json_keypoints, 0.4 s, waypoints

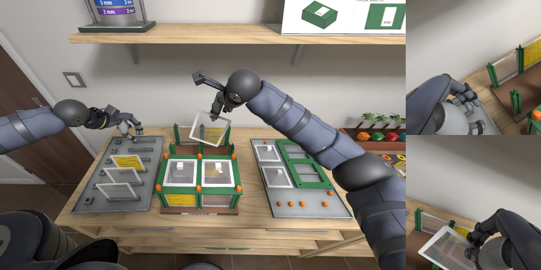R 556 123 362, 0 27 -96, 99 16 5, 0, tips 15 41 123, 24 52 125, 6 52 125, -10 43 56, -22 42 51. L 449 405 280, 8 -28 -96, -98 -19 -3, 21, tips 15 -29 125, 23 -65 126, 6 -64 125, -10 -40 66, -22 -39 60. Base. Head 18 44. Camera 128 26 693, 68 22 -70, 31 -95 0
{"right": {"points": [555.9, 89.9, 476.9, 546.2, 121.2, 361.1, 566.0, 124.5, 362.0], "thumb": [15.2, 41.1, 123.4], "index": [24.0, 52.5, 125.1], "middle": [6.1, 51.9, 125.2], "ring": [-10.0, 43.2, 55.6], "little": [-21.8, 41.8, 50.9]}, "left": {"points": [439.7, 437.7, 395.1, 429.5, 400.7, 279.6, 469.3, 408.3, 280.8], "thumb": [15.0, -29.0, 124.6], "index": [23.3, -64.8, 125.8], "middle": [6.1, -64.5, 124.9], "ring": [-10.0, -40.3, 65.9], "little": [-21.5, -38.7, 60.0]}, "base": [0.0, 0.0, 0.000], "head": [0.316, 0.769]}

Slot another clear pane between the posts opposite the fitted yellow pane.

{"right": {"points": [579.8, 105.9, 456.1, 577.8, 105.7, 335.7, 596.9, 111.5, 337.1], "thumb": [22.3, 84.3, 93.4], "index": [17.6, 29.4, 111.7], "middle": [3.7, 28.2, 109.0], "ring": [-10.3, 42.7, 55.6], "little": [-21.3, 41.4, 51.8]}, "left": {"points": [423.3, 498.9, 302.4, 404.1, 492.1, 182.4, 442.1, 506.2, 182.4], "thumb": [15.1, -29.0, 124.1], "index": [23.3, -65.0, 125.4], "middle": [6.0, -64.6, 124.8], "ring": [-10.2, -40.1, 66.0], "little": [-20.8, -38.7, 59.5]}, "base": [0.0, 0.0, -0.001], "head": [0.314, 0.769]}
